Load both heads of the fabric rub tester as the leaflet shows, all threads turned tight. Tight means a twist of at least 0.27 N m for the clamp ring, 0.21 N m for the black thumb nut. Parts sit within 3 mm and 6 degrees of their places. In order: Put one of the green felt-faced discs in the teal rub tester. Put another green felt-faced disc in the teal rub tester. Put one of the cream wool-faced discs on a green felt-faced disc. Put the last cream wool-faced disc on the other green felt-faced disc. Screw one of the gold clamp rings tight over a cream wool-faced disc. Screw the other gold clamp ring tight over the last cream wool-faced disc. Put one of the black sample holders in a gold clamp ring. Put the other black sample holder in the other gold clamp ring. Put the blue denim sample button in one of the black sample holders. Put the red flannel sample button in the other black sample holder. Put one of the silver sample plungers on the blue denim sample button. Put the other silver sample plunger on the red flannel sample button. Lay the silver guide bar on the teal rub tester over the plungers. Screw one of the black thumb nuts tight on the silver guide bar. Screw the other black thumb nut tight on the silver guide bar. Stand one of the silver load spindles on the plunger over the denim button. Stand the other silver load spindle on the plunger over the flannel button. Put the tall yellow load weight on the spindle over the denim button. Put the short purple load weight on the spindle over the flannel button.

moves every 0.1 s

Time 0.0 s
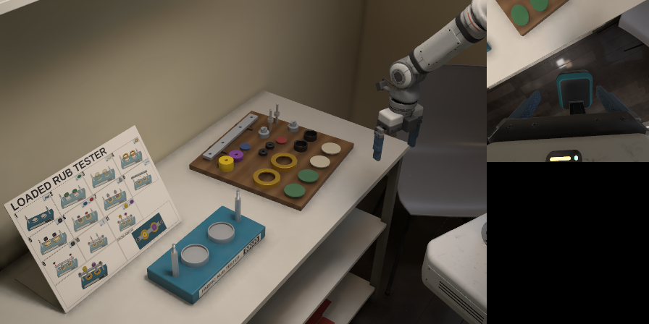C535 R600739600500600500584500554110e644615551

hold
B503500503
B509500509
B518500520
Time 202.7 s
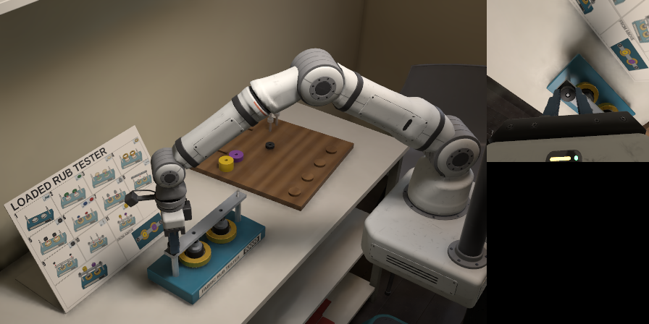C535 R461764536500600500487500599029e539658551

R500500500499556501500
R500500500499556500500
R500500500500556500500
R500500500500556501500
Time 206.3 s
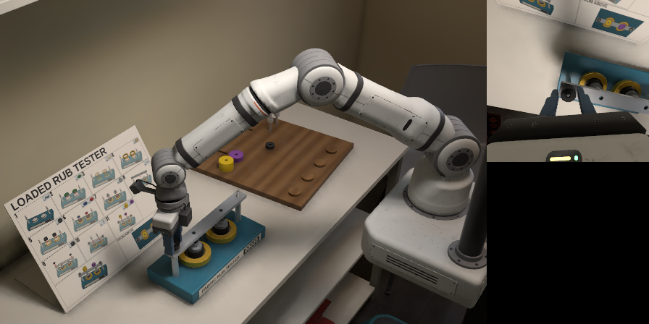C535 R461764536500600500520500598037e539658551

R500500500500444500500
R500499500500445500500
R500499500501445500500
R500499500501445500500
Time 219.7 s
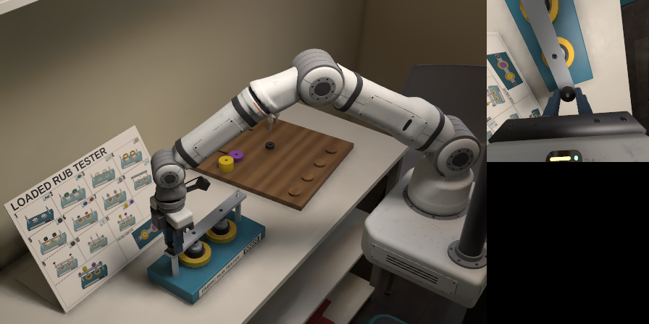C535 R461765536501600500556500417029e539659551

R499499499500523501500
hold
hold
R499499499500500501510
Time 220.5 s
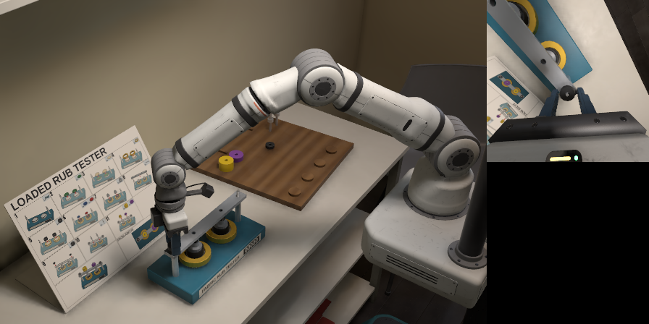C535 R461764535500600500538500407037e539658551

R500500501500478500500
R500500500500458500500
R500500500500447500500
R501500500501445500500
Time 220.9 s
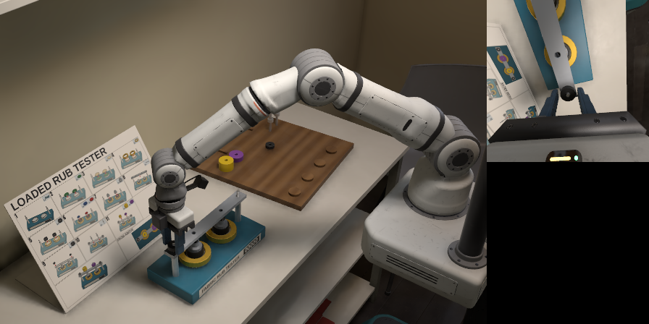C535 R461765536500600500577500436037e539658551

R500500500501445500500
R500500499500445500500
R500500500500445499500
R500499501500445500500
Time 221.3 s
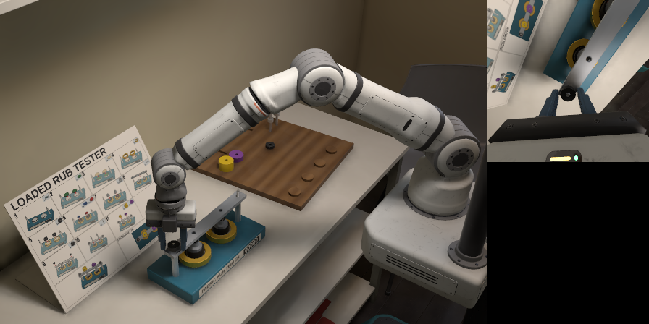C535 R461765536500600500600500509037e539658551

R500499500500444500500
R501500500501444500500
R500500500501445500500
R500500500500445500500
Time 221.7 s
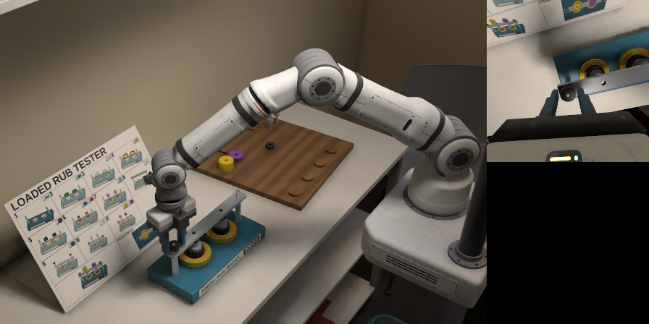C535 R461765536500600500564500577037e539658551

R500499500500445499500
R500500500501445500500
R500500499501445500500
R501500500500445500500
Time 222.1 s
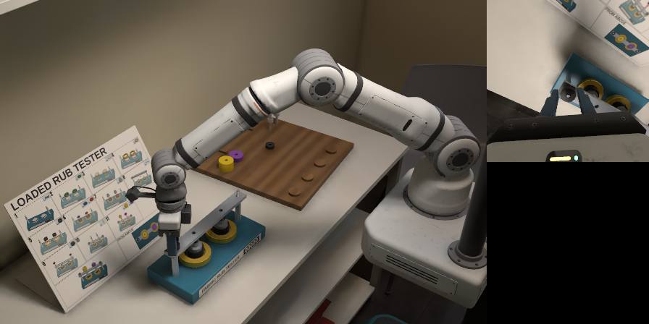C535 R461765536500600500491500600037e539658551

R500499500500445499500
R500500501500445500500
R500500500501444500500
R501500500501444500500
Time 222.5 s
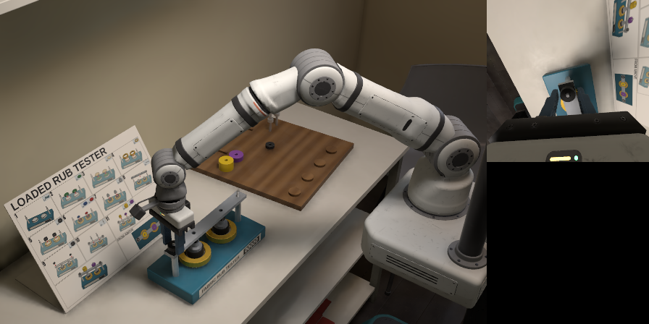C535 R461765536500600500423500564037e539658551

R500499499500445500500
R500500500500445500500
R500500501500445500500
R500500500501445500500
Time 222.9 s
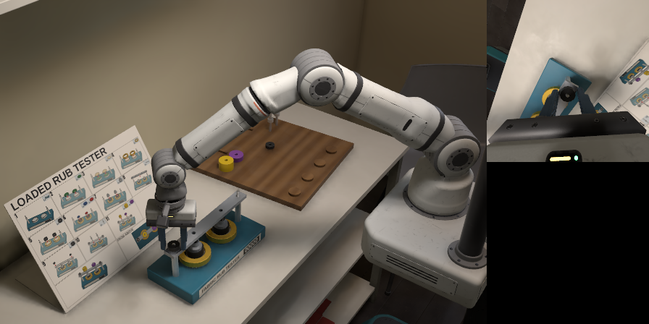C535 R461765536500600500400500491037e539658551

R500499500501445500500
R500499500500445500500
R500500500500445500500
R500500500500448500500
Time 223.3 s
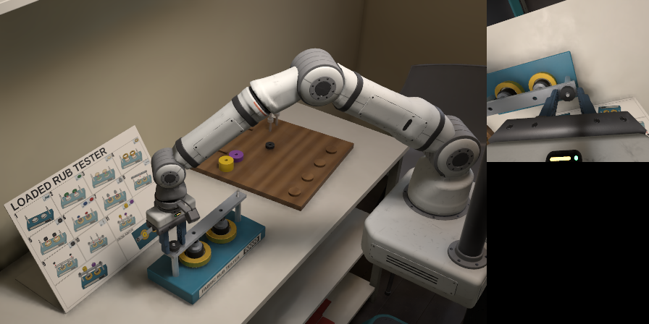C535 R461764536500600500436500423037e539658551

R500500499500466500500
hold
R500500500500498500500
R501500500500500500480
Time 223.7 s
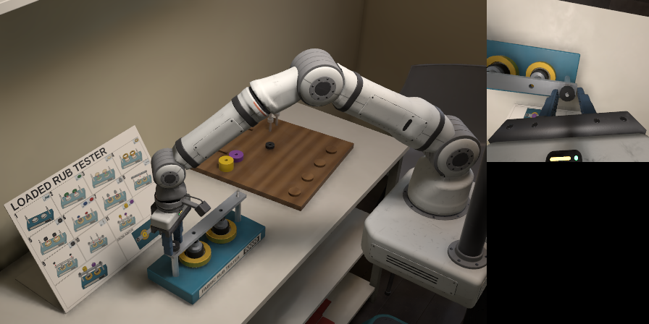C535 R461765536500600500462500408037e539658551

hold
hold
hold
R499499500500504500500
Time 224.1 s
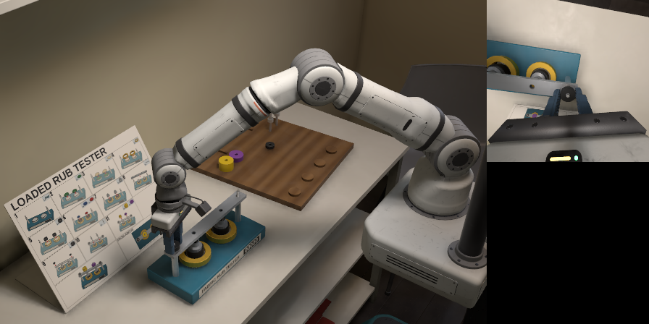C535 R461765536500600500462500408029e539658551

R499499500500521500500
R499499500500541500500
R499499500500552500500
R500499500500554500500
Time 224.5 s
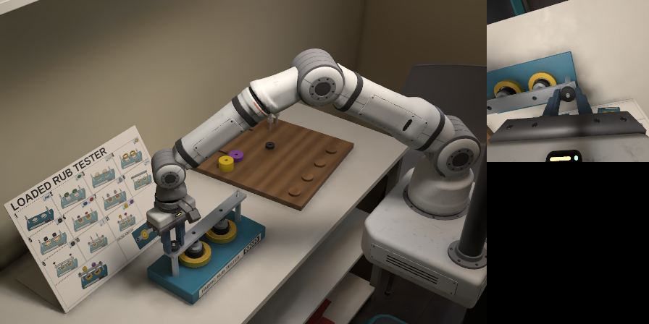C535 R461765536500600500424500435029e539658551

R500499500500555500500
R500499500500555500500
R500499500500554501500
R500499500500554501500
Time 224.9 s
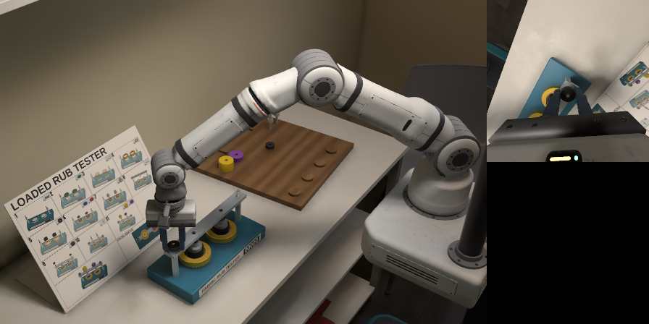C535 R461765536500600500400500507029e539659551

R500499500500554501500
R500499500500554501500
R500499500500554501500
R500499500500554501500
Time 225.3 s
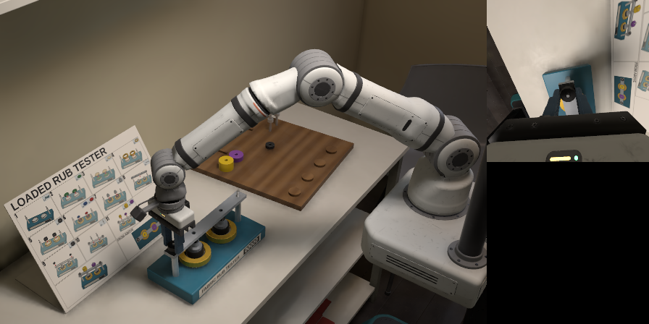C535 R461765536500600500426500567029e539659551

R500499500500554501500
R500499500500553501500
R500499500500545501500
R500499500500535501500
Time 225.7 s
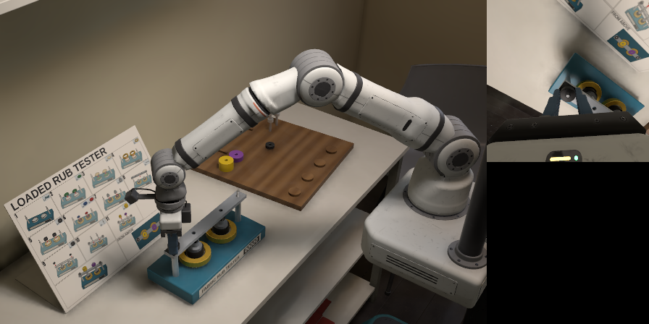C535 R461765536500600500498500600029e539659551

R500499500500530500500
R500499499499530500500
R500500499499531500500
R501500499500528500500
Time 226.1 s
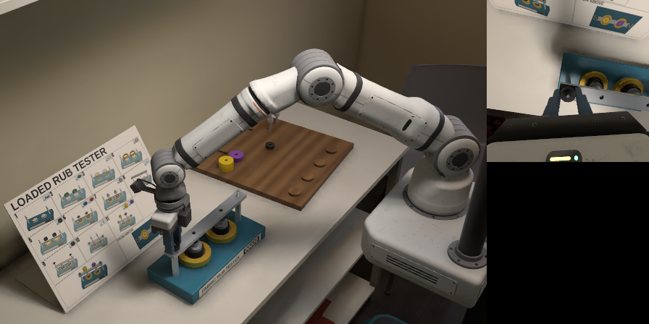C535 R461765536500600500540500592028e539659551

R501500499500518500500
hold
hold
hold
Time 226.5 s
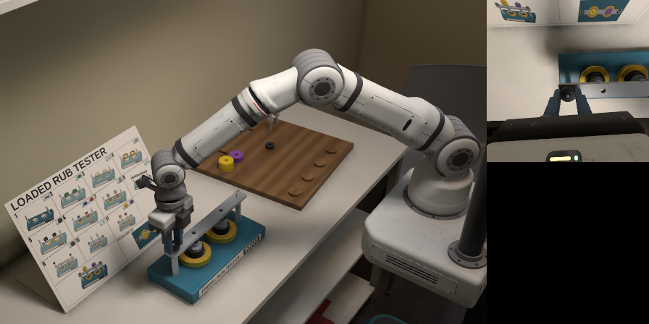C535 R461765536500600500553500585027e539659551

R500500499500512500500
R500500499500522500500
R500500499500518500500
hold
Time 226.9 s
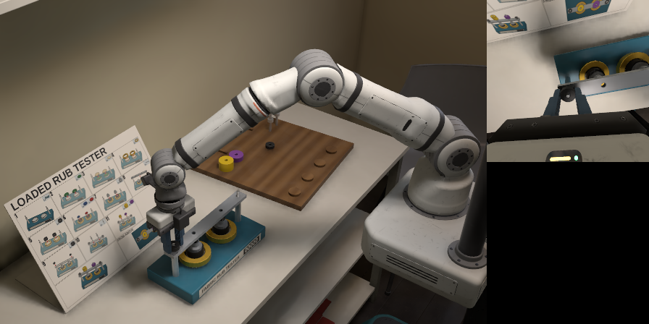C535 R461765536500600500568500573027e539659551

R500500499500503500500
hold
hold
R500500499499513500500
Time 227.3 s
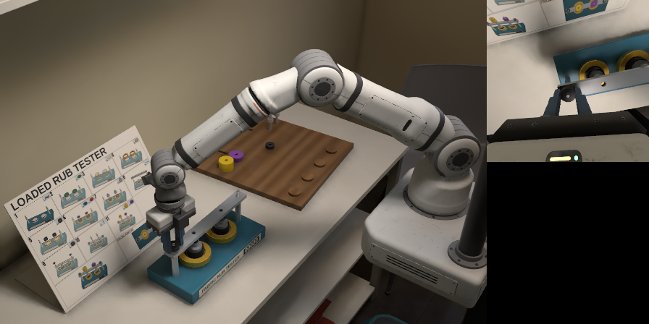C535 R461765536500600501569499572027e539659551

R500500499499523500500
R500500499500519501500
R500500499500509501500
hold
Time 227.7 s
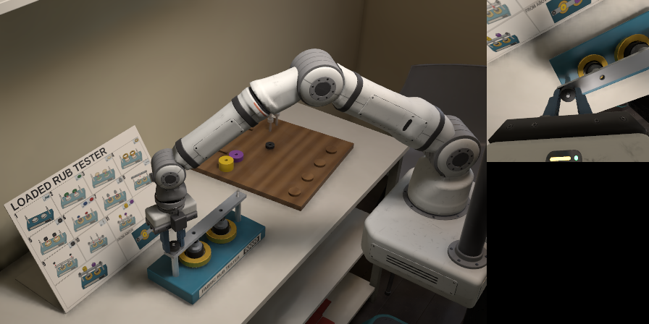C535 R461765536500600501583500556028e539658551

hold
R500500499499501500510
hold
R500500499500501500500
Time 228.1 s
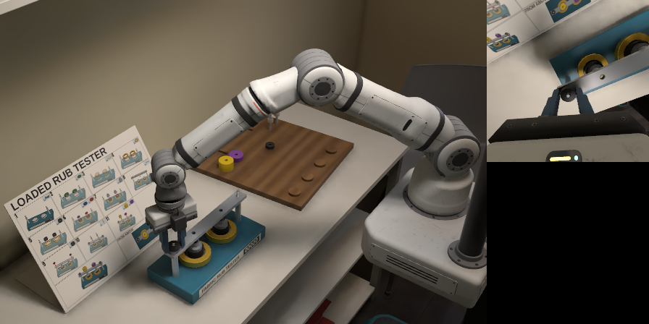C535 R461765536500600500583500556032e539658551

hold
hold
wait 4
R500491500
R501482501
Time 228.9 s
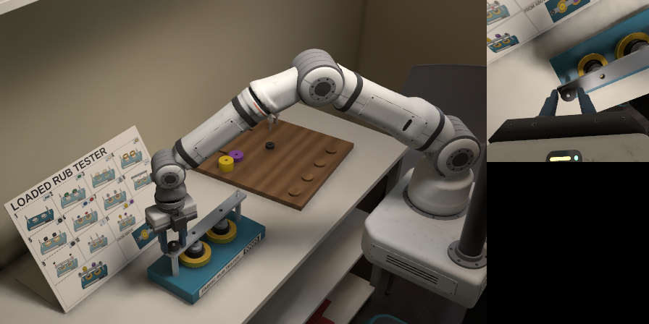C535 R461764536500600500583500555038e539658551

R505476509500496500500
R509478520500491500500
R513488533500486500500
R518500541500483500500
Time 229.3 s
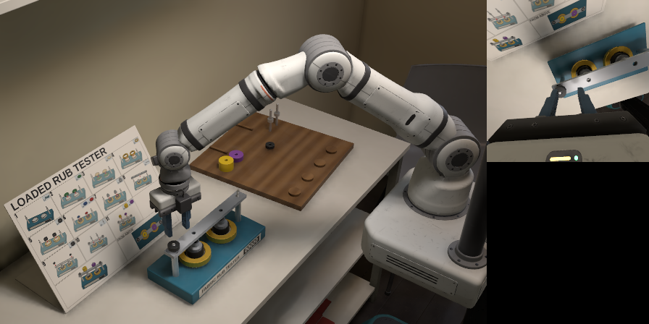C535 R464756543499600500577500564038e544651556

R520507545500481499500
R520507546500480499500
R520507546500480500500
R520507545501481500500
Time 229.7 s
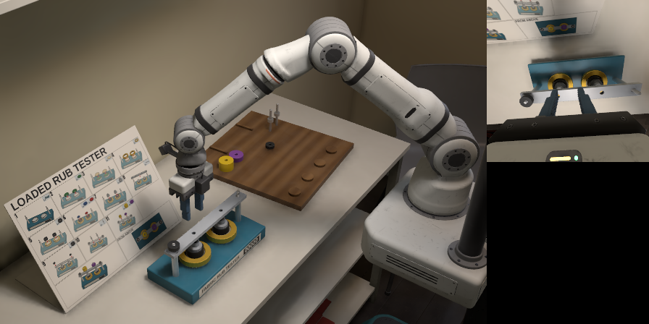C535 R472759562500600499556501583038e547646565

R520508545501481500500
R519508545501481500500
R520508546500481499500
R520507546500480499500
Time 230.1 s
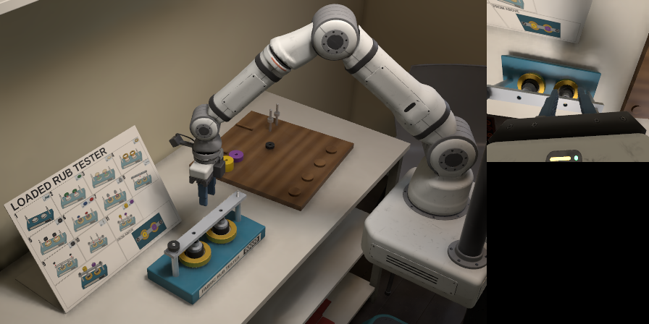C535 R480762581500600500532500595038e550643575

R520507545500480500500
R519507545501480500500
R520507545501481500500
R520507546501481500500
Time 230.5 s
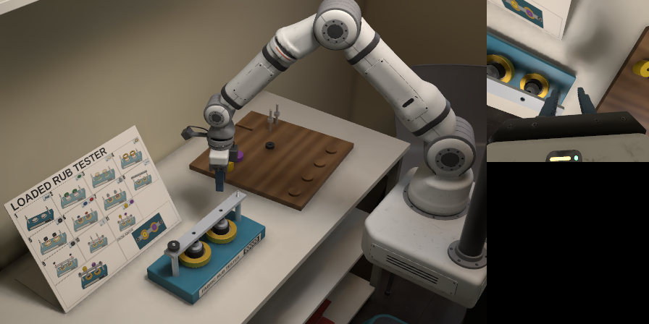C535 R488765599500600500504500600038e552642585

R520507546500481500500
R520507545500480499500
R520508545501480499500
R520508545501480500500
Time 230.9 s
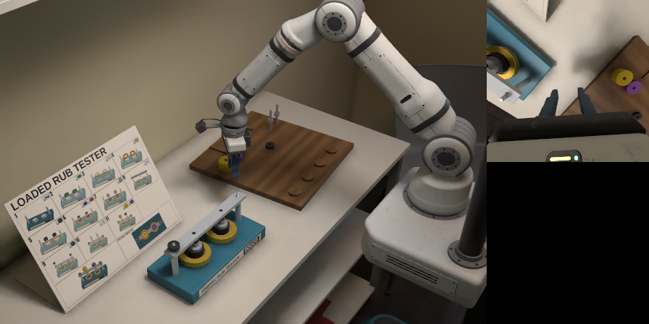C535 R496768618500600500476500597038e555642595

R520508545500481500500
R519507545500481500500
R519507546501480500500
R520507546501480500500
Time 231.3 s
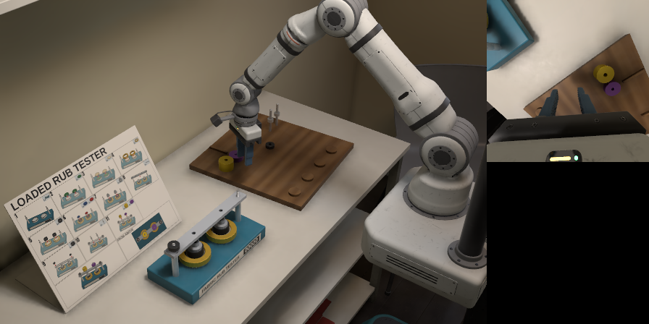C535 R504772637500600500450500587038e558645606

R520508545501481500500
R520507545500481500500
R520508545500480499500
R520507546501480500500
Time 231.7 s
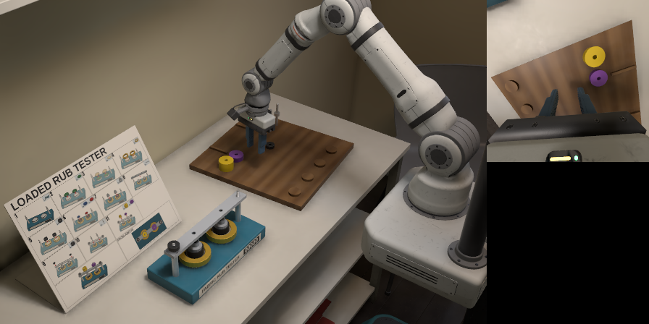C535 R512775656500600499428500570038e561649617

R520508545501481500500
R520507545501481500500
R519508544500481500500
R517509540500482500500
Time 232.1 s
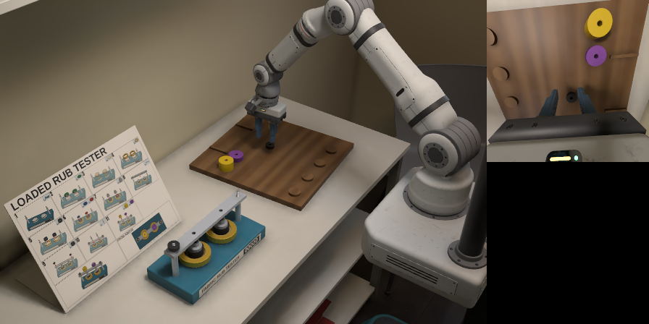C535 R520778675500600500412500547038e565654628

R512513527501488500500
R506516514501494500500
R502513504
hold
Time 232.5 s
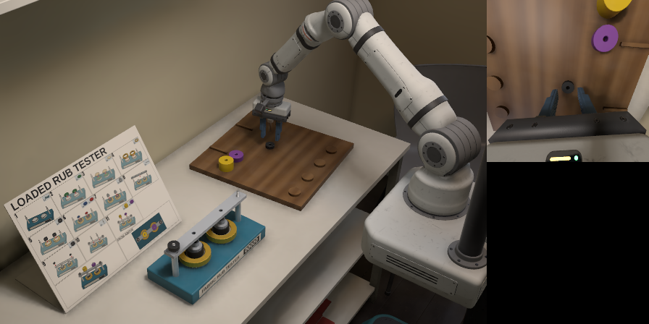C535 R523784682500600500407500537038e566660633

hold
hold
hold
hold
hold
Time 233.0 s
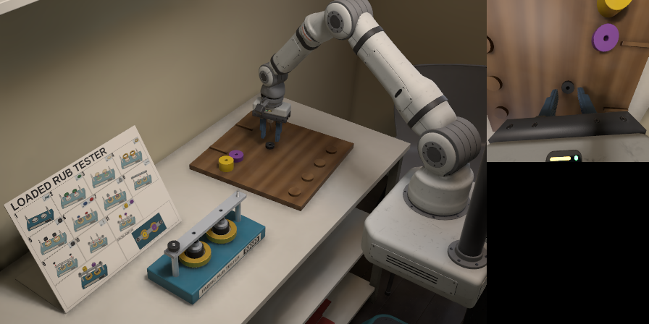C535 R523784682500600500407500537038e566660633

R500510500500494500500
R500519500500489500500
R500520500
R500513500500497500500
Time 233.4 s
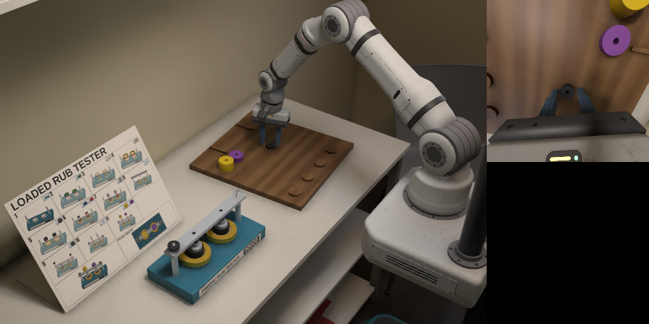C535 R523790682500600500404500528038e565663635

R500507500
R500504500
hold
hold
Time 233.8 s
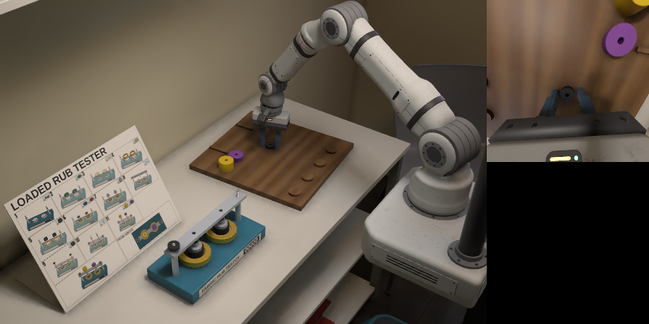C535 R523792683500600500404500527038e564665635

R500500499500500500481
hold
hold
hold
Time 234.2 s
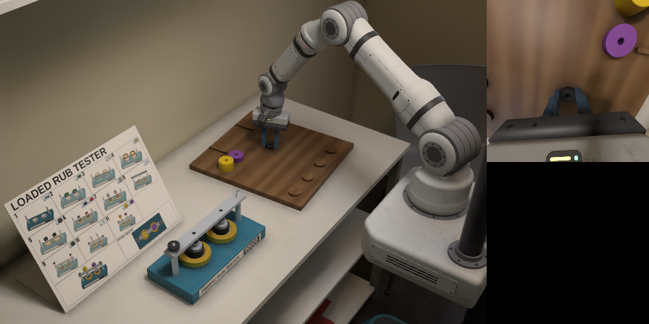C535 R523792682500600500404500527028e564665635

hold
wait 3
R500492498500499500500
R499484494500497500500
R495480480500491500500
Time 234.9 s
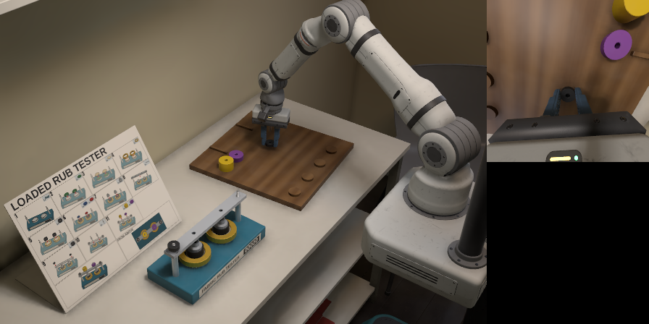C535 R522788681500600500403500524028e565662634

R491481467500485500500
R488482458500481499500
R488482456500480499500
R488482455500480500500
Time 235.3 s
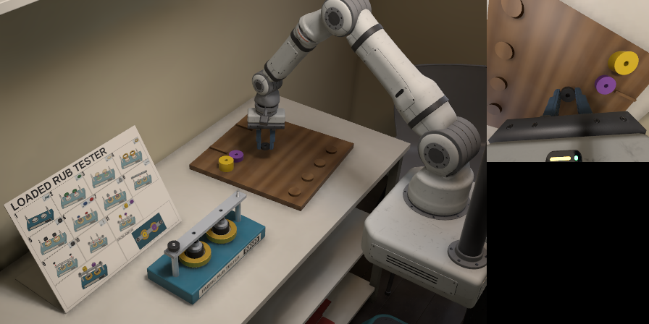C535 R518781664500600500400500498028e563653624

R489482455499480500500
R489482454499480500500
R488482454499480500500
R488482455500480500500
